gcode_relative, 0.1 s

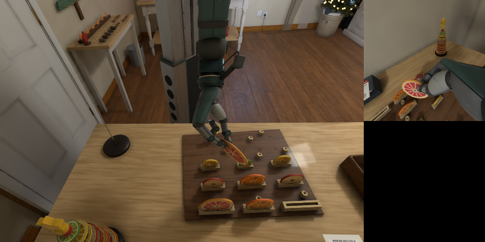R 444 -371 196, 71 7 -70, -17 -95 -27, 0, tips 15 40 124, 17 55 125, 7 45 64. Base. Camera 597 -621 564, -55 43 -71, 67 74 -7

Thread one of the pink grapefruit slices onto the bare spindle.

G91 G1 X-22.6 Y-8.5 Z4.7 A2.1 B-3.1 C-6.6 S0.3
